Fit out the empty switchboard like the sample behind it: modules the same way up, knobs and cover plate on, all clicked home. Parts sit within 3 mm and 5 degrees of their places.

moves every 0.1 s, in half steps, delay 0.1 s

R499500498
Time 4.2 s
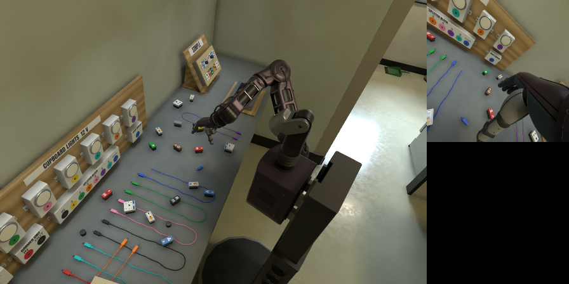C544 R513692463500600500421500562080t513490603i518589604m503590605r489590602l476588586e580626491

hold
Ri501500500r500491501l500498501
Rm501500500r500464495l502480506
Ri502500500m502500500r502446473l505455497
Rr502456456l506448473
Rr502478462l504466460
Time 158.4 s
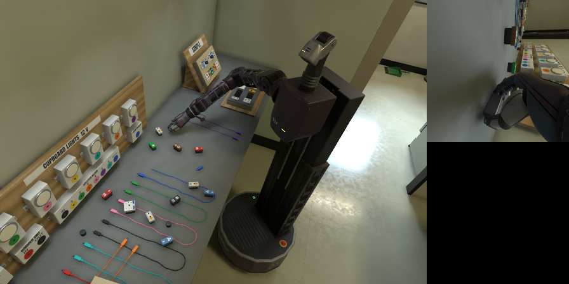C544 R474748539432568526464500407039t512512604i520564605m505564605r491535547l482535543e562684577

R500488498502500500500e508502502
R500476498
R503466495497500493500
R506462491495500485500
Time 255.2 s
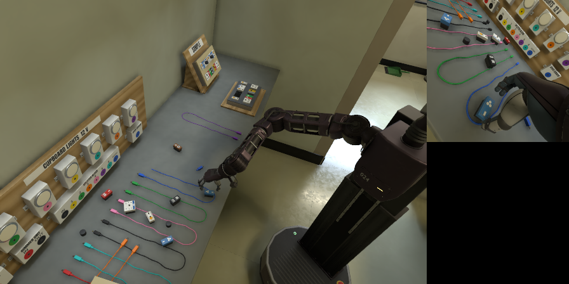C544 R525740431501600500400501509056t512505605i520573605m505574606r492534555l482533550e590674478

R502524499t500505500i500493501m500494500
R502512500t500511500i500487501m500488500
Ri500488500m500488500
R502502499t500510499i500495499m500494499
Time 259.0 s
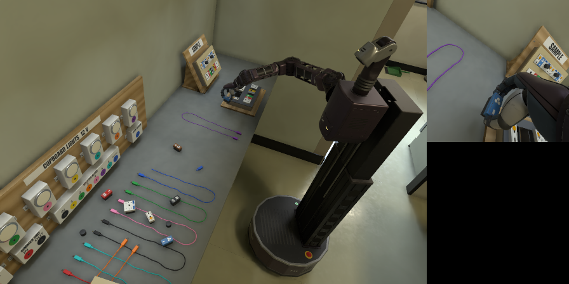C544 R554723596500600500426500567039t512511604i520563606m505563605r492535547l482535543e637667597

B496461446
B496467454
B497474465
B498481475
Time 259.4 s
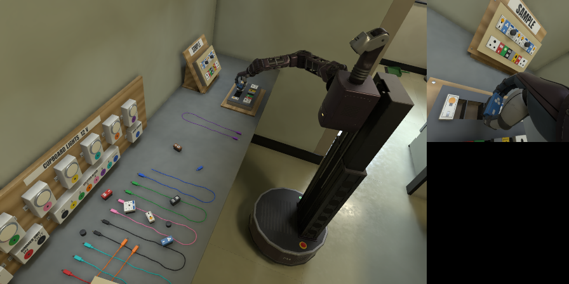C544 R574723627500600500436500577039t512511604i520563606m505563605r492535547l482535543e656667616

B499489486
hold
hold
hold
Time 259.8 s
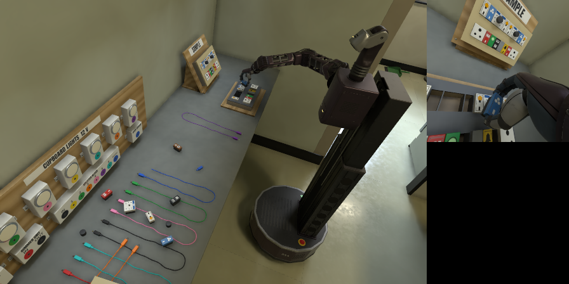C544 R578723631500600500438500579039t512511604i520563606m505563605r492535547l482535543e660667619

hold
hold
hold
hold
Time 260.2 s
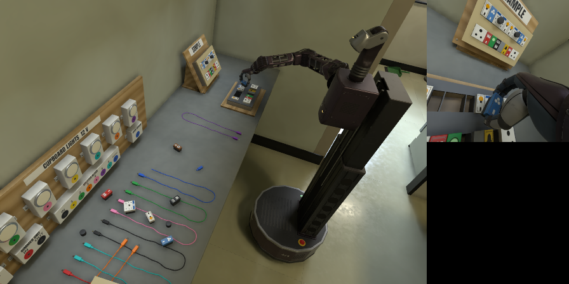C544 R578723632500600500438500579039t512511604i520563606m505563605r492535547l482535543e660667619

hold
R501498513500486500500
R505498532500468500500
R507500555500448500500
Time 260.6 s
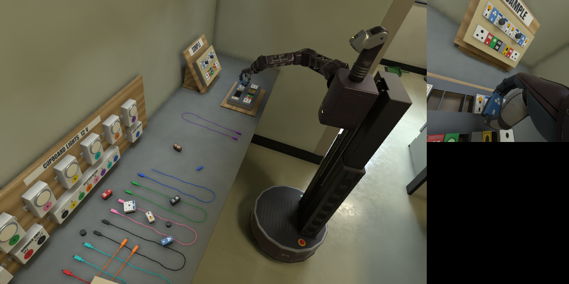C544 R579723636501600500427501568039t512511604i520563606m505563605r492535547l482535543e662666620

R509500568500434500500
R507508563500440502500
R505516548501456502500
R502524525502476500500
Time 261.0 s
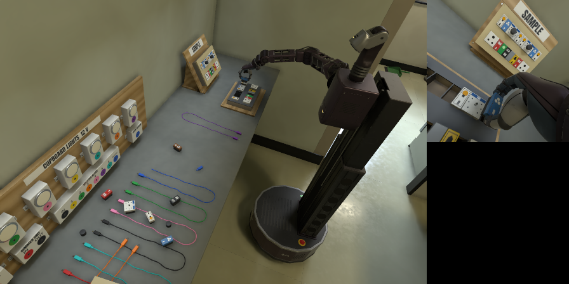C544 R580726648500600500407500538039t512511604i520563606m505563605r492535547l482535543e664665620

R500520508502490500500
R500512498
R501504496
hold
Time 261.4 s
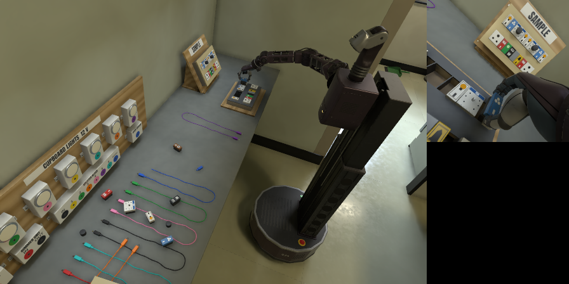C544 R580728649500600500407500536039t512511604i520563606m505563605r492535547l482535543e663667620

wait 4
R501498496
hold
hold
R501502496
R501506496502502499500i500493499m499494498r499501499
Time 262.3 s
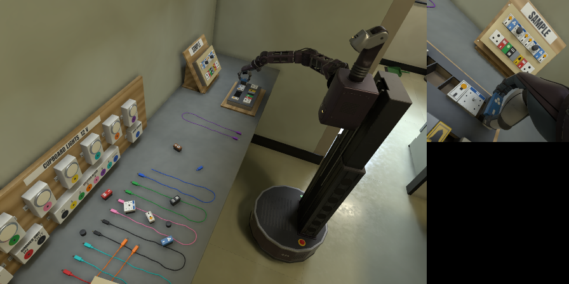C544 R580728648500600500407500536039t512511604i520563606m505563605r492535547l482535543e663667620

R501514496
R501520496502502499500
R501524496502502499500
R500522498
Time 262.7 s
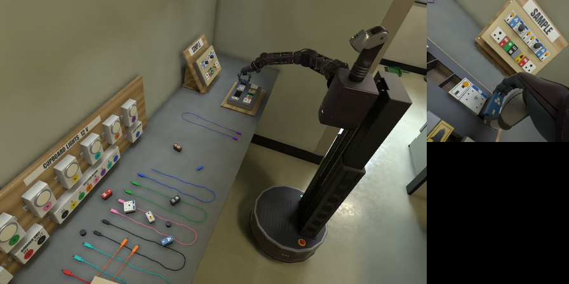C544 R580732648501600502407500537039t512511604i520563606m505563605r491536547l482535543e662668619

R500514498
R500508498
hold
hold
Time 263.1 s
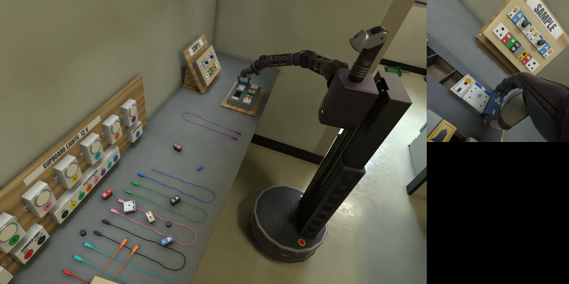C544 R580735648501600502407500537039t512511604i520563606m505563605r491536547l482535543e661669619

hold
hold
R503502497t500510499i500494499m500495499
Rt500503500i500498500m500498500
R501502496t500499500i500501500m500501500
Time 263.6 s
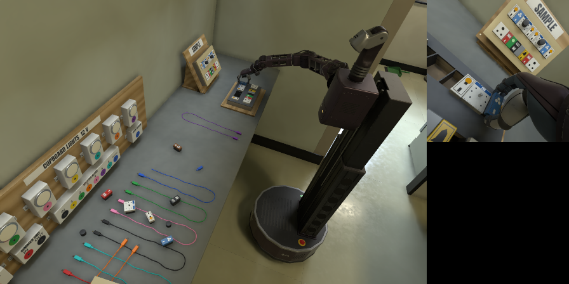C544 R580735648501600502407500537040t512511604i520564606m505564605r491536547l482535543e661669619

R501498496t500496500i500503500m500503500
R501492496t500494500i500505500m500505500
R500476498t500495500i500507500m500506500r500499503l500499503
R500464498t501508500i499493500m501494500r500498509l501497507
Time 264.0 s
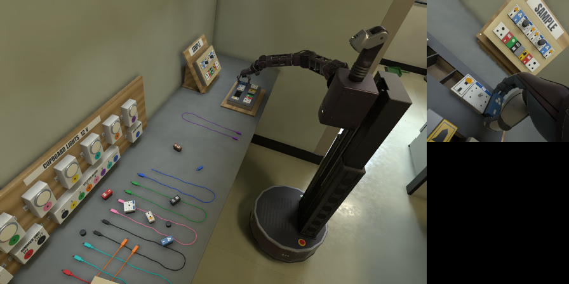C544 R580732648501600502407501537051t512506604i520570606m505570605r491535548l482535544e662669619

R502472499500500502500t501513500i499488500m501488500
Rt500513500i500489499
R503500497500500502500t500511500i500493499m500492499r500500502l500500502
R503502497499500504500t500509500i500494500m500494500
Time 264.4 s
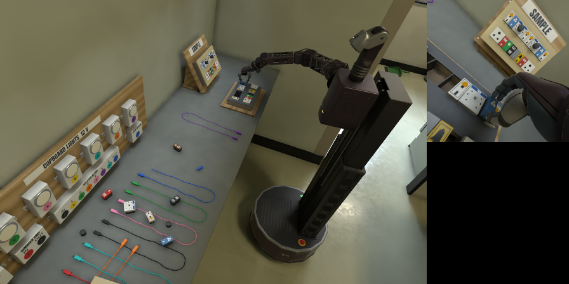C544 R580730648500600502407499537023t513521605i520557605m506557605r491534555l482532550e663667619

R504502499t500501500i500497500m499498500
R504502499498500501500t501505498i500494499m499495499r500500498l500501498
Rt500501500i500499500m500499500r501500500l501500500
R501502496t500506499i500497499m500497499r500500499l501500499
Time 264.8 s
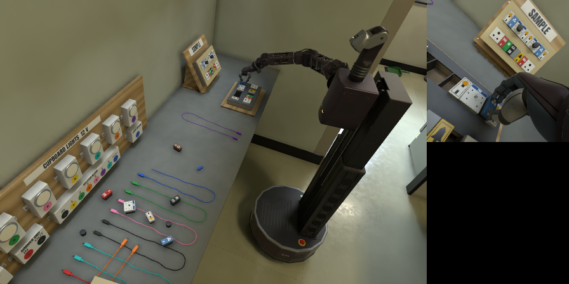C544 R581731648499600500407499537014t513525604i520552605m505553605r492534554l482533549e664667619

R501508496t500498500i500501500m501500500r500500501l500500501
R500516498t500504499i500497499m500497499r500500499l500500499
R500522498t500500501i500501500m500500501r500500501l500500501
R502528499t500505499i500499500m500498499r500500499l500500499
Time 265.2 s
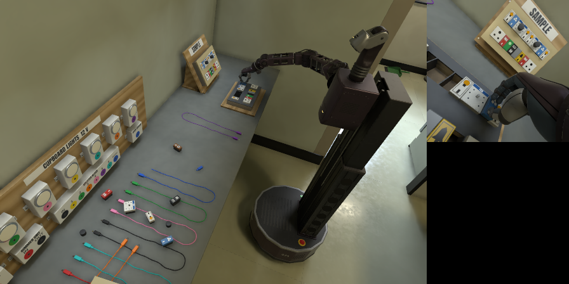C544 R581733648498600501407498537011t513527604i520551604m505551605r492534555l482533550e663668619

R502532499t500509498i499497500m500497499r500500498l500500498
R500528498m500497499l501500498
R502534500500500498500r500500498l501501498
R504540501t500503499r500500498l501501498
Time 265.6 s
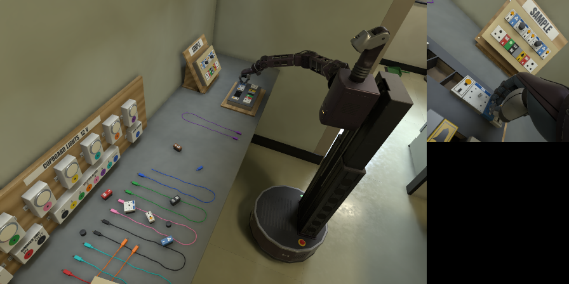C544 R580734648497600501407497537003t513533602i519550604m505548603r492534553l482533548e662670619

Rt500499501i500499500m500502501r500500498
R504526499
R504508499t499495502i501503501m500504501
R504488499t499491502i501505501m500506501r500500502l500500501
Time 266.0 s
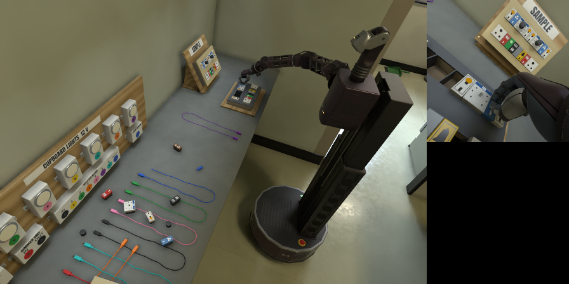C544 R580735648497600501407497537002t514535602i519549604m505549604r492534551l483534546e662670619

R502484499t499488502i501506501m500507501r500499503
Ri500505501m500505501
Rt500495501r500500502l500500501
Rl500500501
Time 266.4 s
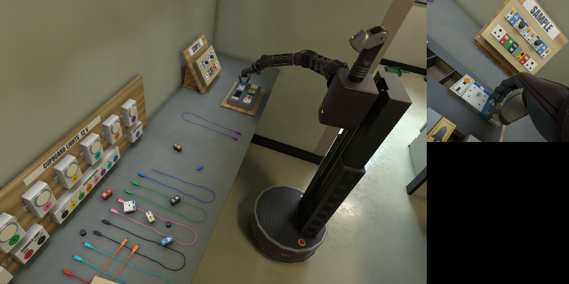C544 R581733648499600501407498537019t513523604i520555605m505556605r492533554l482534547e663669619

Rr500500501l500500501
R500496498r500500501l500500501
R500488498l500500501
R500474498t500488500i500512500m500512500l500500501
R501458496t500482500i500518500m500518500
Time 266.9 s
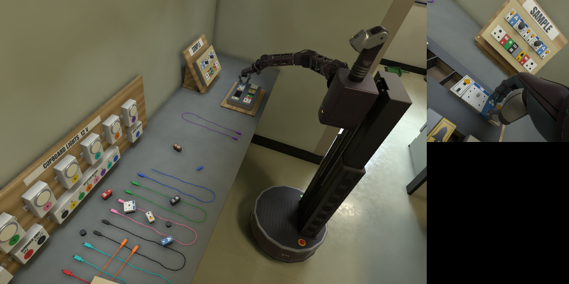C544 R581732648499600500407499537020t513523605i520556605m505556605r492533555l482534549e664668619

R501452496500500498500
R500458498l500499501
R500474498499500498500
Re495488503
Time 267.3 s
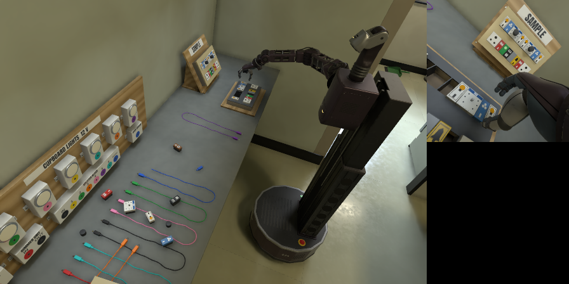C544 R581724648500600501407499537055t513506605i520573605m505573605r492533555l482533549e665665620

R500496498
hold
hold
hold
B501504505
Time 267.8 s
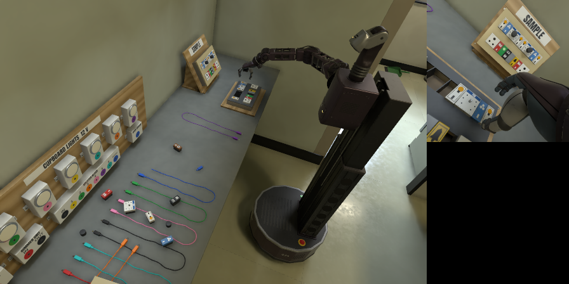C544 R581723648500600500407500537056t513505604i520573605m505574605r492533555l482533550e665664620

B504510514
B506517525
B509524536
B510530545
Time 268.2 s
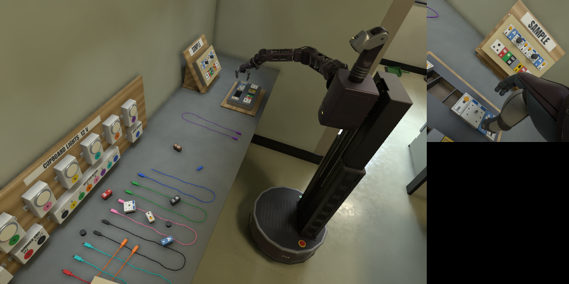C544 R571723639500600500405500533056t513505604i520573605m505574605r492533555l482533550e653664613

B512536554
B514541561
B515546568
B516550573
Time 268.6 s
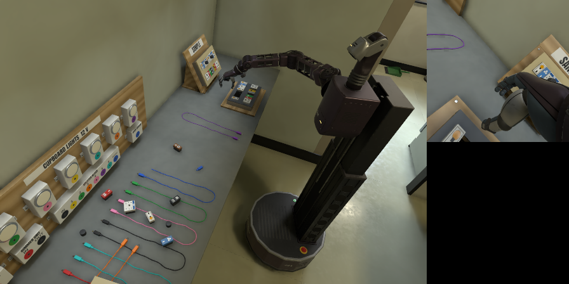C544 R541723604500600500401500516056t513505604i520573605m505574605r492533555l482533550e624664591

B516552576
B517555581
B517556582
B517555581
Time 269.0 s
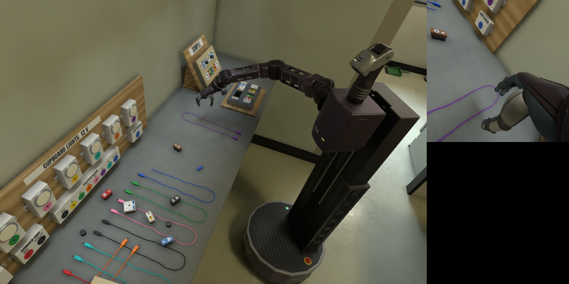C544 R509723547500600500400500493056t513505604i520573605m505574605r492533555l482533550e593664553

B516553579
B516552578
B515549572
B514545566
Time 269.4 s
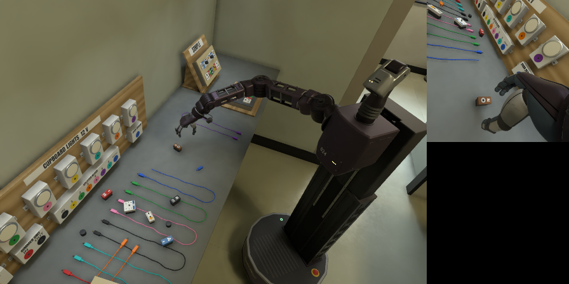C544 R491723477500600500405500468056t513505604i520573605m505574605r492533555l482533550e573664511

B513540559
B512534551
B510529544
B508522533
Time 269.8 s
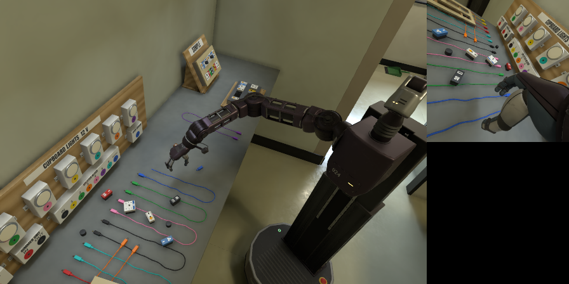C544 R489723438500600500411500454056t513505604i520573605m505574605r492533555l482533550e565664480

B506516524
B503509513
hold
hold
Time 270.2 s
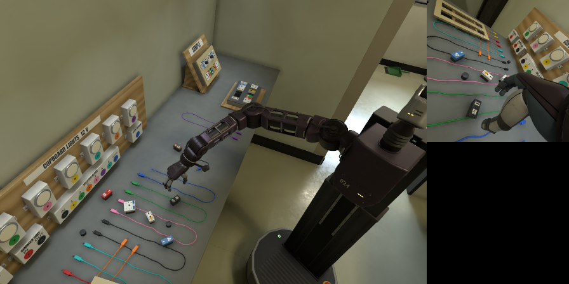C544 R490723420500600500414500449056t513505604i520573605m505574605r492533555l482533550e563664470

hold
hold
hold
hold
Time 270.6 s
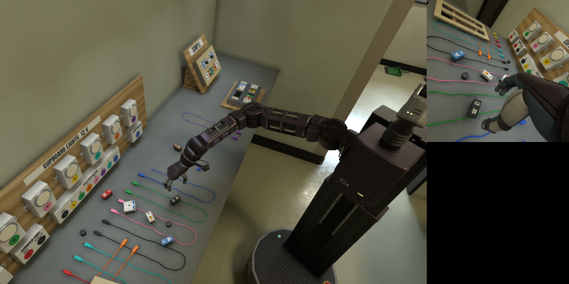C544 R490723421500600500414500449056t513505604i520573605m505574605r492533555l482533550e563664471

hold
hold
R499510494500490500500
R497524487500482500500
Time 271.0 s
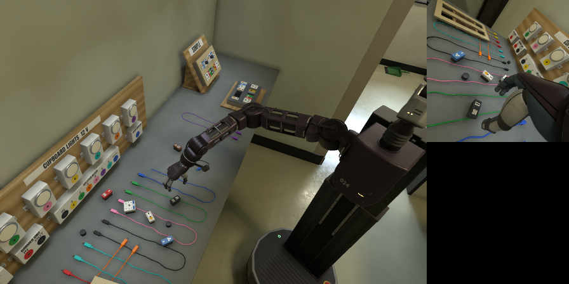C544 R490724421500600500415500447056t513505604i520573605m505574605r492533555l482533550e563664470

R497540485500480500500
R499550485500482502500
R500546492
R500532498
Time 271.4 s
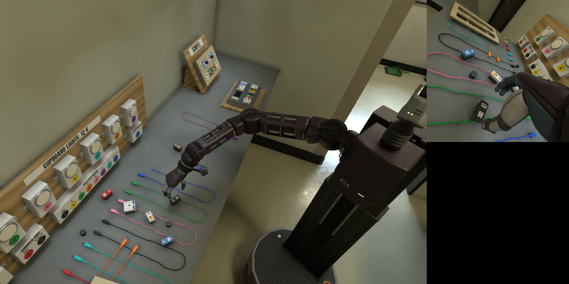C544 R489733418500600500422500437056t513505604i520573605m505574605r492533555l482533550e562669465

R502516499500500500500
hold
hold
hold
R504508501500494500500
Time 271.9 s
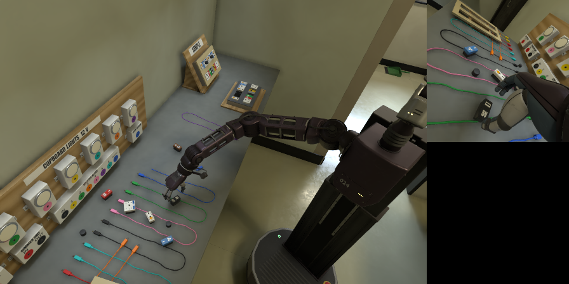C544 R489735418500600500422500437056t513505604i520573605m505574605r492533555l482533550e562670465

R501520502500488500500
R501534502500486500500
R502540500502486500500
R504536501
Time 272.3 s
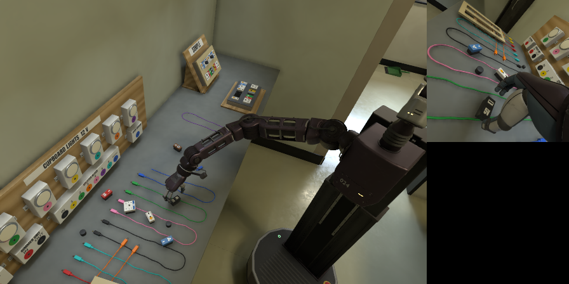C544 R489740419500600500427500432056t513505604i520573605m505574605r492533555l482533550e562674461

R502524500t500506500i500494500m500494500
R502512500500500500500t500513500i500488500m500488500
Ri500488500m500488500
R504500499t500501500i500499500m500499500
